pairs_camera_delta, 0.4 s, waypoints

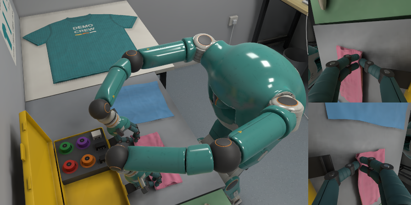R -86 147 1109, 43 53 73, 84 -54 -10, 0, tips 0 -8 144, 12 8 145, -12 7 145. L -5 282 968, 43 52 74, -83 55 10, 0, tips 0 8 145, 12 -9 146, -12 -8 146. Base. Camera 1689, 0 -72 -70

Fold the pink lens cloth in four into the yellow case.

R: position x=-3 y=-1 z=-2 rotation rx=-2.3 ry=-3.8 rz=+4.1 grip=+34 thumb thumb_x=+0 thumb_y=-21 thumb_z=+1 index index_x=+0 index_y=+14 index_z=+1 middle middle_x=+0 middle_y=+16 middle_z=+1 | L: position x=-3 y=-1 z=-2 rotation rx=-2.0 ry=-3.7 rz=+3.9 grip=+31 thumb thumb_x=+0 thumb_y=+18 thumb_z=+0 index index_x=+0 index_y=-14 index_z=+1 middle middle_x=+0 middle_y=-14 middle_z=+1
